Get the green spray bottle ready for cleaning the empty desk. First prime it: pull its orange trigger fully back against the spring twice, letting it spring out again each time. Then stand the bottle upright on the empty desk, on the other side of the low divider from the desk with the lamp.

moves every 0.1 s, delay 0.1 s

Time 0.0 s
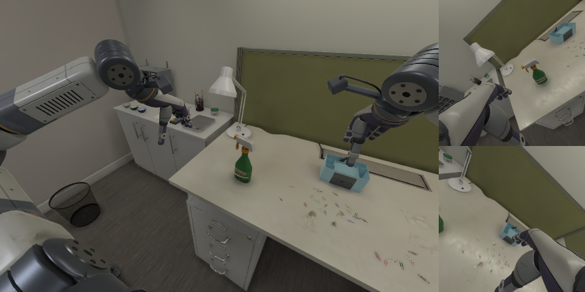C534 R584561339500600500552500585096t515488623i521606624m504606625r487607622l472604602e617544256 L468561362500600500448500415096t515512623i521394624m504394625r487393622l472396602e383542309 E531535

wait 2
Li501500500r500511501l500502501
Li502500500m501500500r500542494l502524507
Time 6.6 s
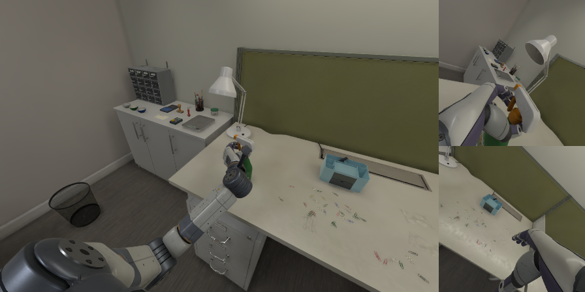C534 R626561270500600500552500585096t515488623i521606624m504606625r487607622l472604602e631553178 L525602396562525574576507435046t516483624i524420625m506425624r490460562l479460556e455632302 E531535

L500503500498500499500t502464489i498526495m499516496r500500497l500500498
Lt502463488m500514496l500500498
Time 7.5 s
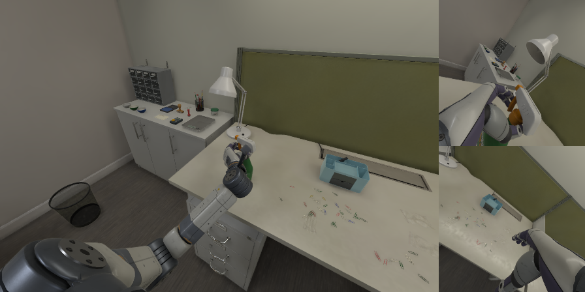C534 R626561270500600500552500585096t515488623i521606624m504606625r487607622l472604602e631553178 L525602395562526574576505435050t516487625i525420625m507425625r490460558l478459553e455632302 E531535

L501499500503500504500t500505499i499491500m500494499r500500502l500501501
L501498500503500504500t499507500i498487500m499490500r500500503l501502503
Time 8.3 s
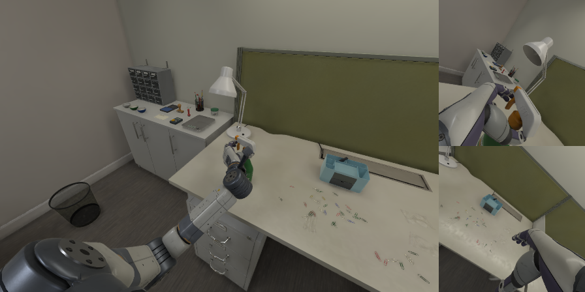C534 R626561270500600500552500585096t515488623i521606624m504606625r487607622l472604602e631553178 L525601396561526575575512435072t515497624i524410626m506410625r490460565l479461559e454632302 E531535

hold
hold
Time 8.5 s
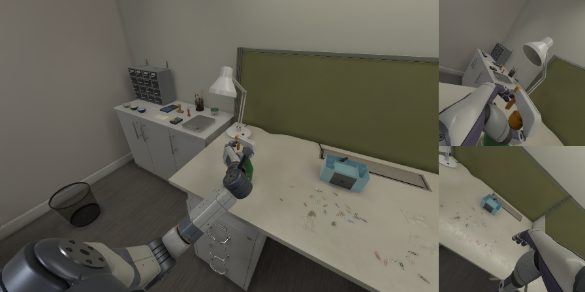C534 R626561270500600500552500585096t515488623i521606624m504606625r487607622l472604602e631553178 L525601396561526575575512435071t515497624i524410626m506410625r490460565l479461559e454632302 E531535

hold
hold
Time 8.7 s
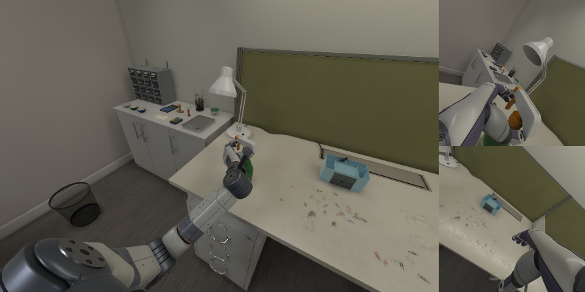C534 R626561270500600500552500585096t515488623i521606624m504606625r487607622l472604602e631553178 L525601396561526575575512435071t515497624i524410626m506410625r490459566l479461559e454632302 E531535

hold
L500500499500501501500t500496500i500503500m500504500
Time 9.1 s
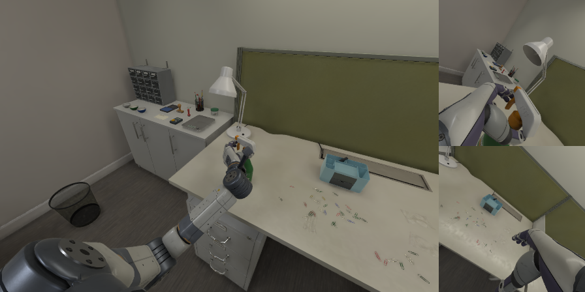C534 R626561270500600500552500585096t515488623i521606624m504606625r487607622l472604602e631553178 L525601395561526575575513435067t515494624i524413626m506413625r490459566l479461559e454632302 E531535

L501500499t500495500i500511500m500512500
L501501498499501498500t500487499i499505500m500505499r500500499
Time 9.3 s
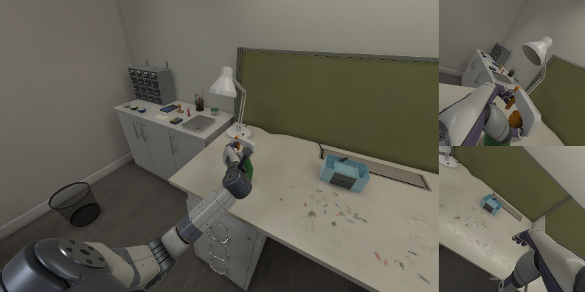C534 R626561270500600500552500585096t515488623i521606624m504606625r487607622l472604602e631553178 L525601395561526575574513434058t515491624i524417626m506418626r490459566l479461559e454632302 E531535

L502502498498500498500t502471496i498510499m500510497r500500497l500500498
L502503499497500497500t503458490i498516497m500515495l501500497
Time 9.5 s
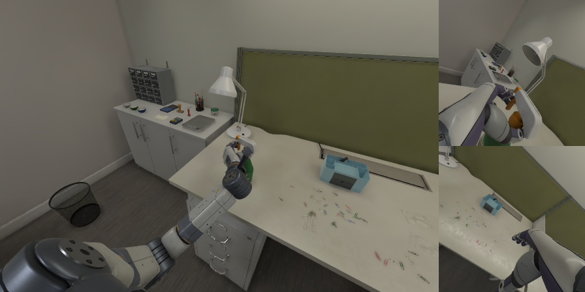C534 R626561270500600500552500585096t515488623i521606624m504606625r487607622l472604602e631553178 L525601395562526574574511434057t515490624i524418626m506419626r490459565l479461559e454632302 E531535

L502503499497500497500t503463491i498519497m500516495r500500497
Lt503463489i498525495m499519495r500500497l501499498e500500501
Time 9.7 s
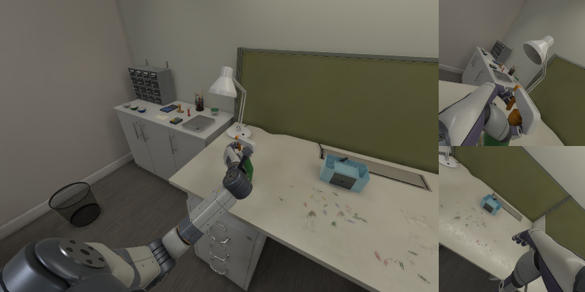C534 R626561270500600500552500585096t515488623i521606624m504606625r487607622l472604602e631553178 L526602395563526574574508434047t516483624i523418625m506423624r491460563l479461557e455632301 E531535

L500502499498500498500i498526495l500500498
Lt503464489r499500497l500500498
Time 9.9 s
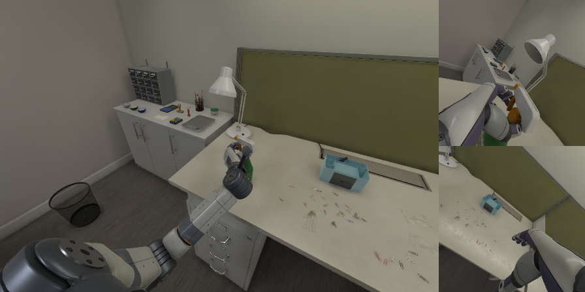C534 R626561270500600500552500585096t515488623i521606624m504606625r487607622l472604602e631553178 L526602394563526573575507434046t515483624i524419625m506425624r491459561l479460556e455632302 E531535

Lt503463488m500515496l500500498
Lr500499497l500499498
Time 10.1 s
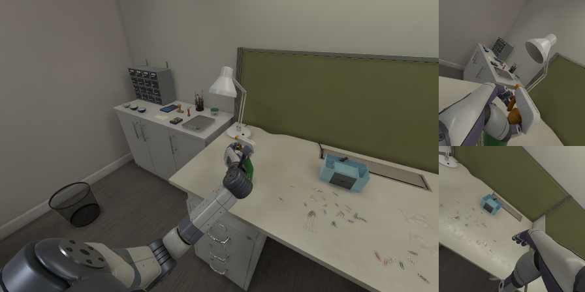C534 R626561270500600500552500585096t515488623i521606624m504606625r487607622l472604602e631553178 L526602394563526573575505434045t515484625i524420625m506426624r490460559l479460554e455632302 E531535

hold
hold
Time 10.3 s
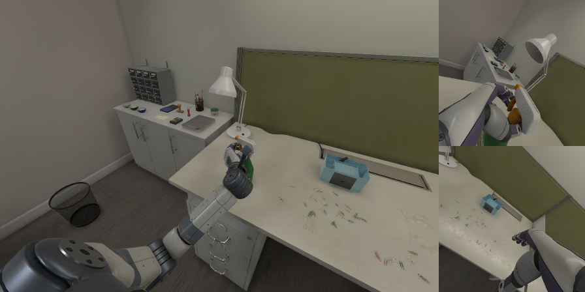C534 R626561270500600500552500585096t515488623i521606624m504606625r487607622l472604602e631553178 L526602394563526573575505434045t515484625i524420625m506426624r490459558l479460553e455632302 E531535

L499502501500500501500t501480496i499512498m500507498
L499502501501500502500t499500500i500501500m500501500r500501501l500500501
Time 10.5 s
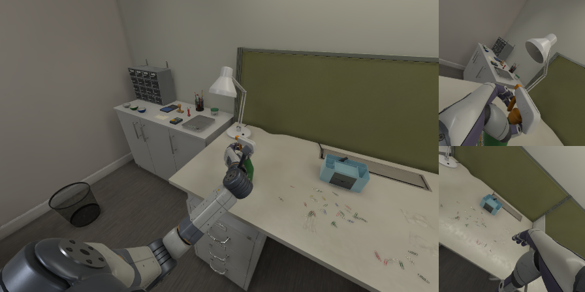C534 R626561270500600500552500585096t515488623i521606624m504606625r487607622l472604602e631553178 L526602394563526573574505433046t515484625i524420625m506426624r490459557l479460553e455632302 E531535

L499501501502500503500t500502500i500498500m500498500
L500499501502500503500t500501500i499496500m500498500
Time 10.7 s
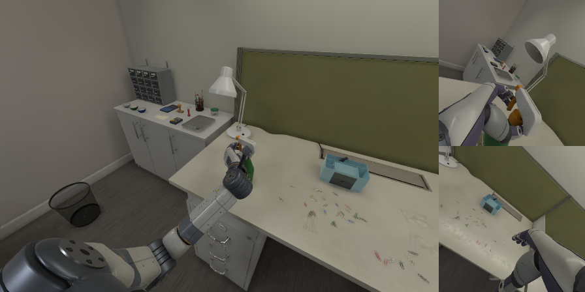C534 R626561270500600500552500585096t515488623i521606624m504606625r487607622l472604602e631553178 L526602394563526574575508434056t516490625i525418625m507420625r490460558l478460553e454632302 E531535

L501499500502500503500t500506499i499491500m500494499r500500502l500500501
L501498500503500503500t499513499i499484499m499486499r500500503l500501504
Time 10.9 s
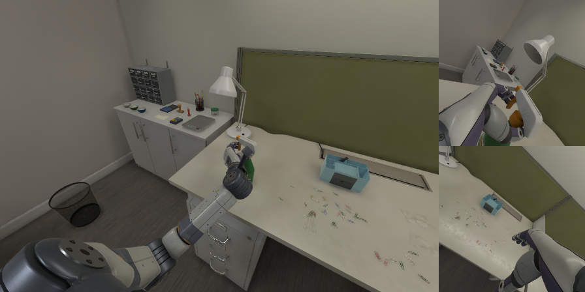C534 R626561270500600500552500585096t515488623i521606624m504606625r487607622l472604602e631553178 L526602394562526574574509434060t516491625i524416625m507418625r490460558l478460553e454632302 E531535

L500498499t499513499i499488499m499484499r500501503
L497499497501500501500t499506500i500498500m500492500r500501503l501501504
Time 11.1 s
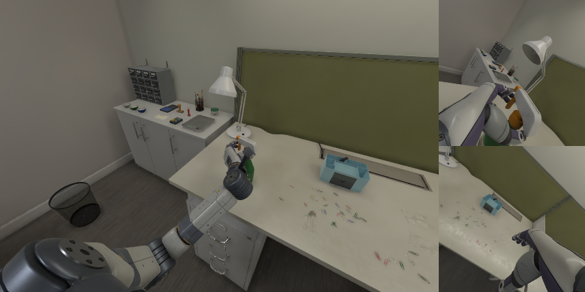C534 R626561270500600500552500585096t515488623i521606624m504606625r487607622l472604602e631553178 L526601394562526574574513434083t515502624i524403625m506406625r491460561l478461557e454632302 E531535

L492499492t500499501m500500501
L489499488r500500502e487502493
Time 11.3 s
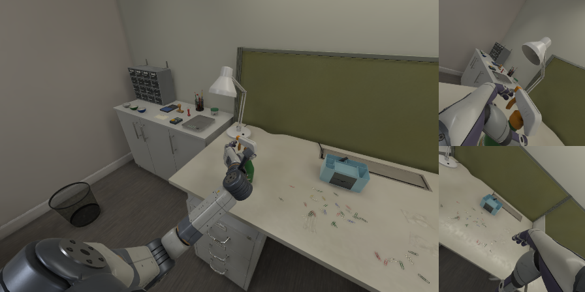C534 R626561270500600500552500585096t515488623i521606624m504606625r487607622l472604602e631553178 L525601393562526574574513434084t515503624i524404625m506404625r491461563l479461558e454632302 E531535

L487500486t500498500i500501500r500500502l500500501e485502492
L488500486e486503492
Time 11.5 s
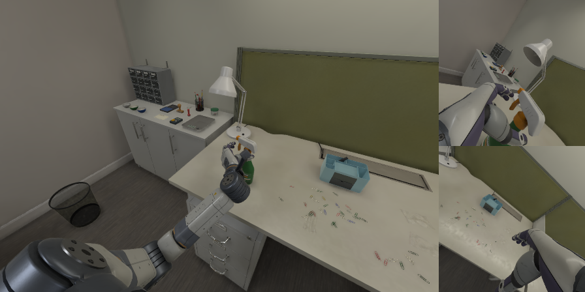C534 R626561270500600500552500585096t515488623i521606624m504606625r487607622l472604602e631553178 L522601390562526574574513434080t515501625i524406625m506406626r491461564l479461559e450633300 E531535

L492501491
Lr499499501
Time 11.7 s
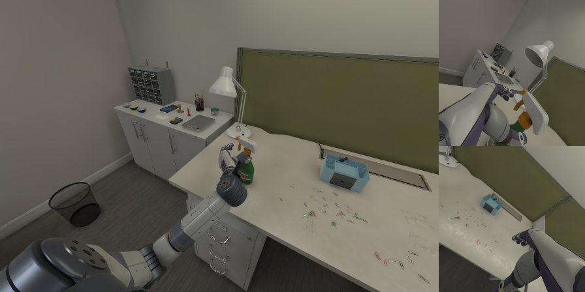C534 R626561270500600500552500585096t515488623i521606624m504606625r487607622l472604602e631553178 L520601388562526574574513434080t515501624i524406625m506406626r491461565l479461559e448633298 E531535

hold
Lr500499501
hold
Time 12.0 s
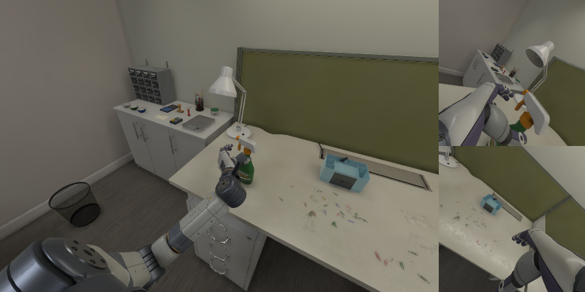C534 R626561270500600500552500585096t515488623i521606624m504606625r487607622l472604602e631553178 L520601388562526574574513434080t515501624i524406625m506406626r490460566l479461559e447633298 E531535

L499496498500502502500t500494500i500505500m500505500
L497491496499505506500
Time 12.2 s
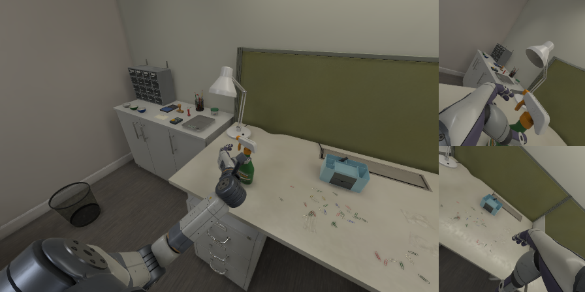C534 R626561270500600500552500585096t515488623i521606624m504606625r487607622l472604602e631553178 L520601387562526574573513433077t515499624i524407625m506407626r490460566l479461559e447633298 E531535

L494484495499508510500t500495500i500505500m500505500
L494480495498511513500t500499500i500501500m500501500
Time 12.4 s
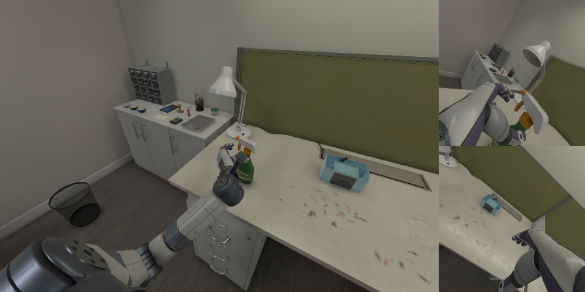C534 R626561270500600500552500585096t515488623i521606624m504606625r487607622l472604602e631553178 L519599387563530571570516431070t515496624i524410625m506410626r490460566l479461559e445633299 E531535

L495477496498513514500t500490500i500505500m500505499r500500499l500500499e475481526
L498476497498514515500t500497500i500503500m500503500r499500500l501500500e477477530
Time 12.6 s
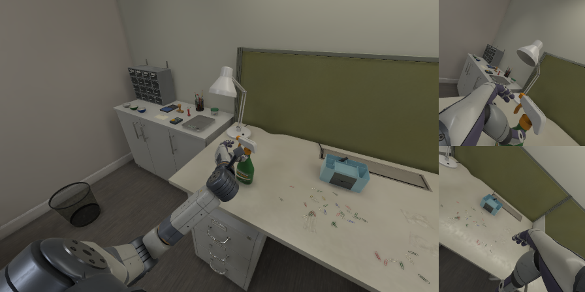C534 R626561270500600500552500585096t515488623i521606624m504606625r487607622l472604602e631553178 L518595385566537566563522425068t515495624i524412625m506411626r490460566l479461559e441630303 E531535

L500477499498513515500t501490500i499506500m500505500r500500499l500500499e481475531
L502479501497513515500t500503500i500499500m501500500r500500501l500500501
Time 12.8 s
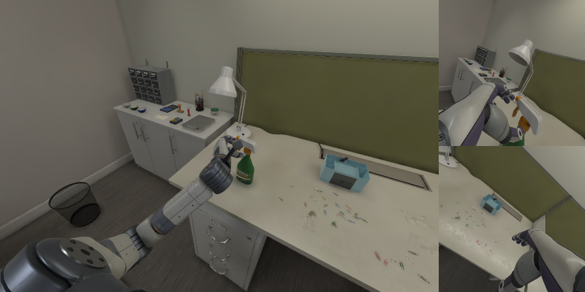C534 R626561270500600500552500585096t515488623i521606624m504606625r487607622l472604602e631553178 L518589384568547557550528418059t515489624i524415625m506415625r490460565l479461559e435623312 E531535

L504480502497514515500i500499500
L505481504498514515500
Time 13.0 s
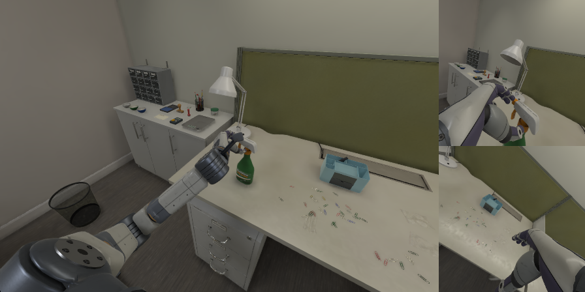C534 R626561270500600500552500585096t515488623i521606624m504606625r487607622l472604602e631553178 L519586385567555550539531413061t515491624i524415625m507415625r490460566l478461560e433618318 E531535

L507482505498514515500t500502500
L508484506498513515500
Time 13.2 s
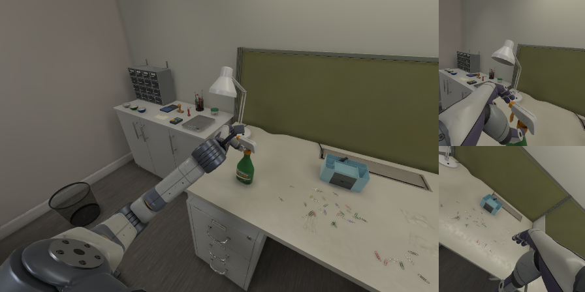C534 R626561270500600500552500585096t515488623i521606624m504606625r487607622l472604602e631553178 L520582385565563543527533410063t515492624i524415625m507414625r490460566l478461560e432612324 E531535

L508486507497513515500
L509488507497514515500
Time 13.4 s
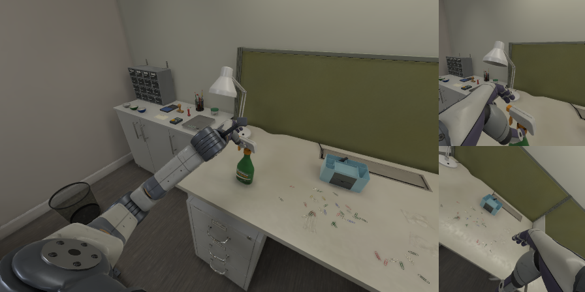C534 R626561270500600500552500585096t515488623i521606624m504606625r487607622l472604602e631553178 L522580386562570536515534407063t515492624i524415625m507414625r490460566l478461560e432606329 E531535

L509489508498514515500
L510491508498514515500
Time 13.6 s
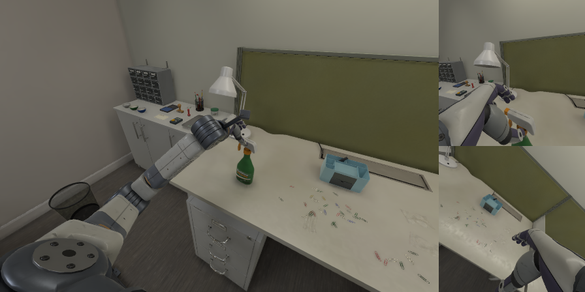C534 R626561270500600500552500585096t515488623i521606624m504606625r487607622l472604602e631553178 L523578388557577528502533406063t515492624i524415625m507414625r490460566l478461560e433601333 E531535

L510493508498513515500
L510495507498513515500
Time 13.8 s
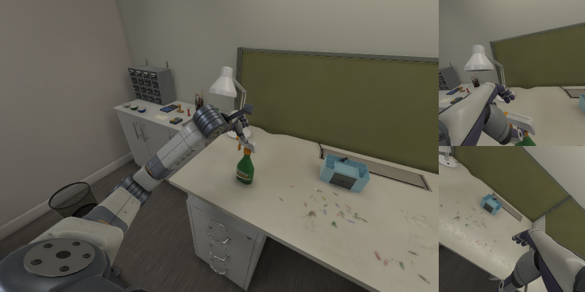C534 R626561270500600500552500585096t515488623i521606624m504606625r487607622l472604602e631553178 L525576389551583522489532406063t515492624i524415625m507414625r490460566l478461560e435596336 E531535

L509497507498514515500
L509499507497514515500
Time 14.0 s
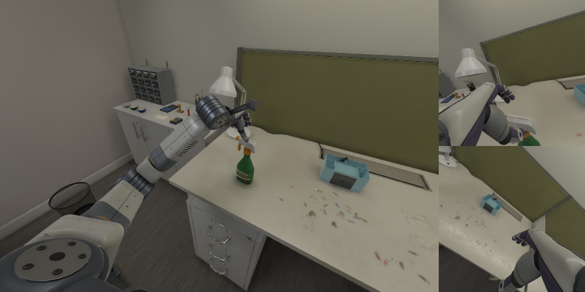C534 R626561270500600500552500585096t515488623i521606624m504606625r487607622l472604602e631553178 L527576390543589516477528407063t515492624i524415625m507414625r490460566l478461560e437592339 E531535

L508501507497513515500
L508503506498513515500
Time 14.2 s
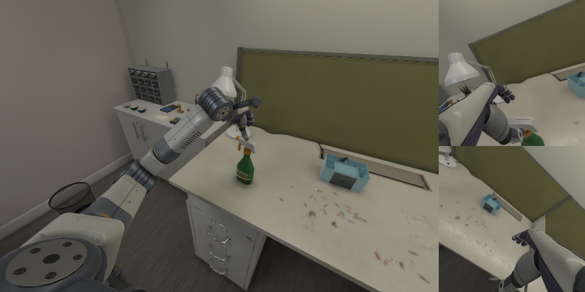C534 R626561270500600500552500585096t515488623i521606624m504606625r487607622l472604602e631553178 L528576391535593511465523409063t515492624i524415625m507414625r490460566l478461560e440588342 E531535

L507505505498513515500
L506506504498513515500
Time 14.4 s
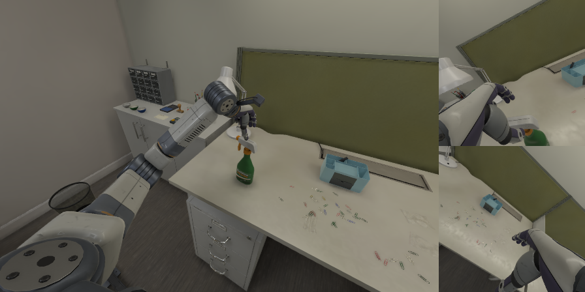C534 R626561270500600500552500585096t515488623i521606624m504606625r487607622l472604602e631553178 L529577392525597506455518413063t515492624i524415625m507414625r490460566l478461560e443584343 E531535

L504507503498513515500
L504509502498514515500
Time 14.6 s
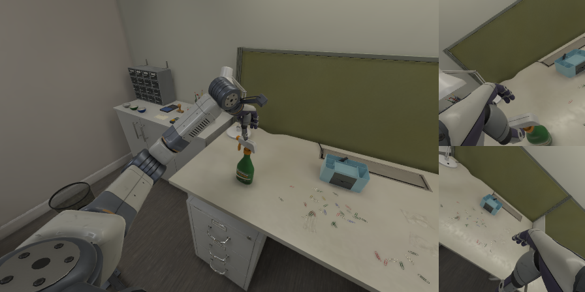C534 R626561270500600500552500585096t515488623i521606624m504606625r487607622l472604602e631553178 L530579393515599503445511417063t515492624i524415625m507414625r490460566l478461560e446582345 E531535

L503509501498512513500
L501506501499508509500
